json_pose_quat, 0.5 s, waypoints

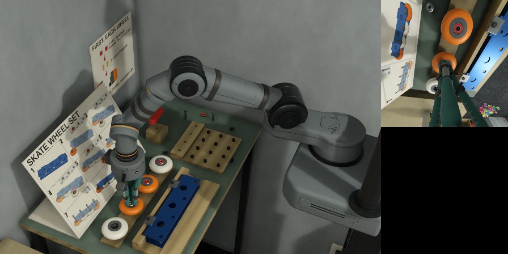R 592 239 62, 0 0 -100, -49 -87 0, 11. Base. Camera -27 1135 1304, 32 -68 -66, -90 -43 1
{"arm": {"position": [0.592, 0.239, 0.062], "rotation": [0.000, -0.967, 0.253, -0.002], "gripper": 0.011}, "base": [0.000, 0.000, 0.000]}

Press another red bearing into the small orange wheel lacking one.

{"arm": {"position": [0.592, 0.239, 0.058], "rotation": [-0.002, -0.967, 0.255, 0.002]}}
